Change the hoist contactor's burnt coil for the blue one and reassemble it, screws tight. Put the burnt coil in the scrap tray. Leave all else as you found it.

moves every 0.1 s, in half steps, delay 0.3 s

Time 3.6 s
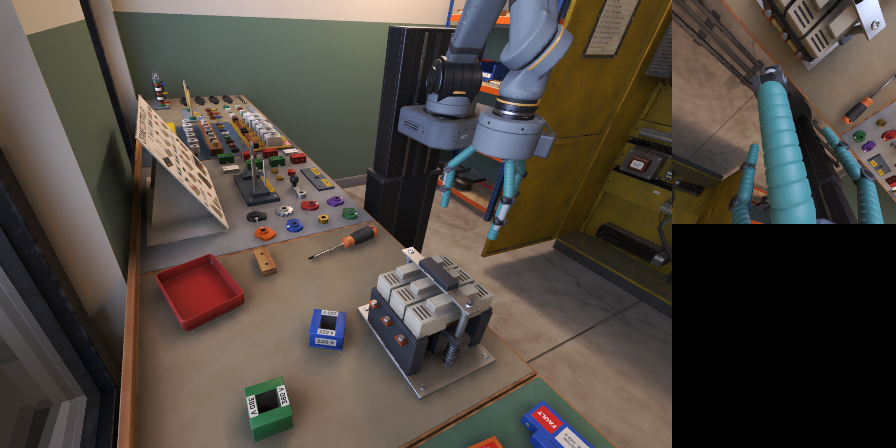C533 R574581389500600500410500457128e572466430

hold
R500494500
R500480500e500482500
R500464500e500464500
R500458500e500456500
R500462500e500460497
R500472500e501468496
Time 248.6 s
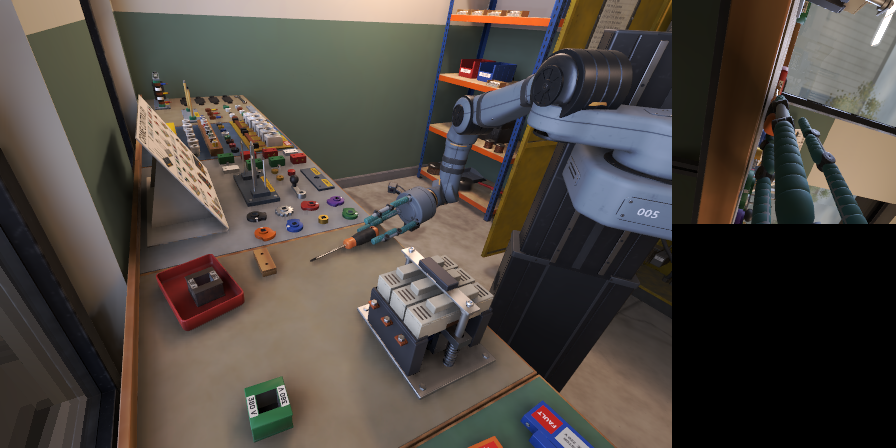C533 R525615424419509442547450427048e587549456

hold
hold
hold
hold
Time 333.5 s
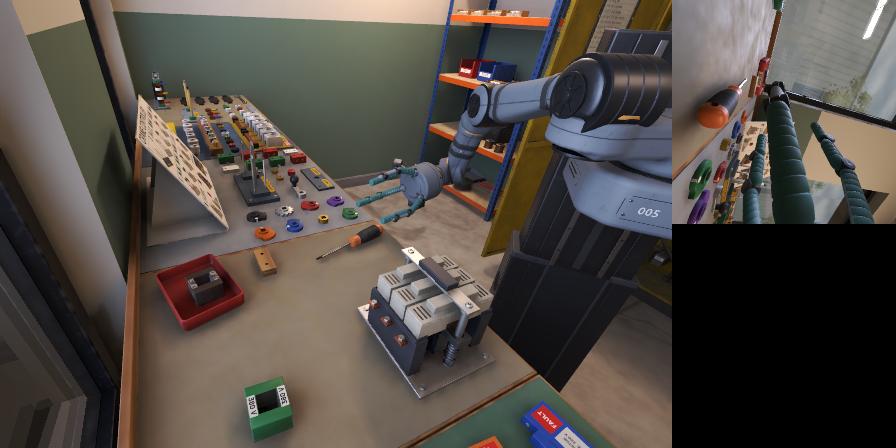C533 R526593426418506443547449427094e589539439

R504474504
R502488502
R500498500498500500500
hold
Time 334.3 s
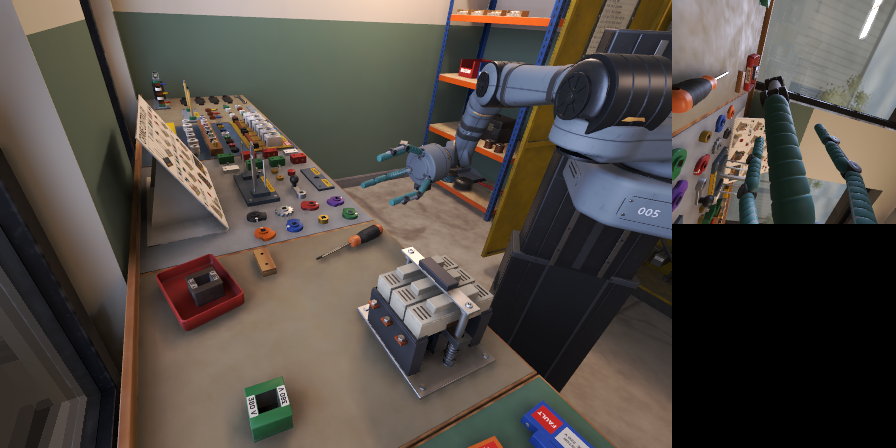C533 R529582428418505443547450428105e591528439

hold
hold
hold
hold
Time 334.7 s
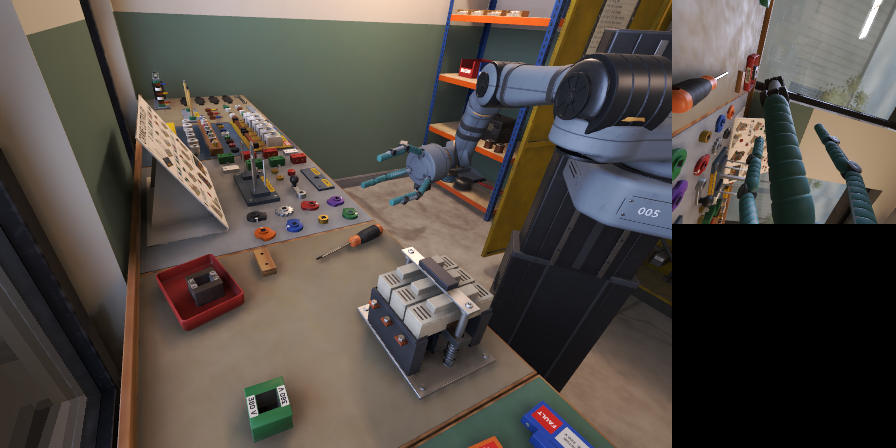C533 R529582428418505443547450428105e591528439

hold
hold
hold
hold
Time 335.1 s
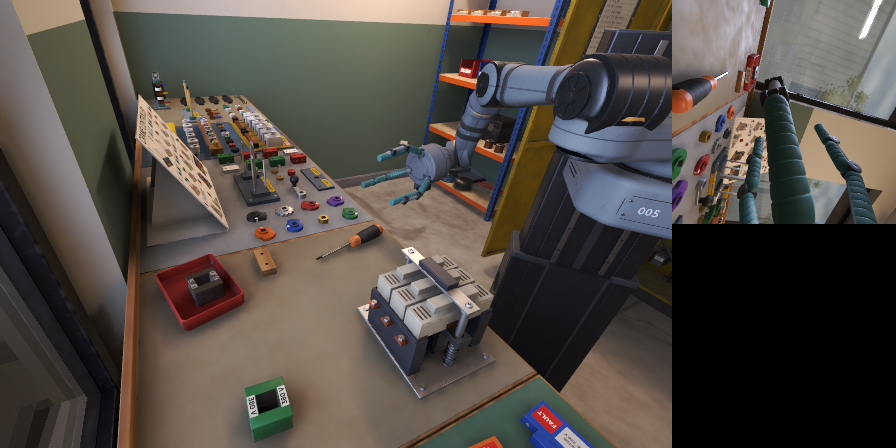C533 R529582428418505443547450428105e591528439

done
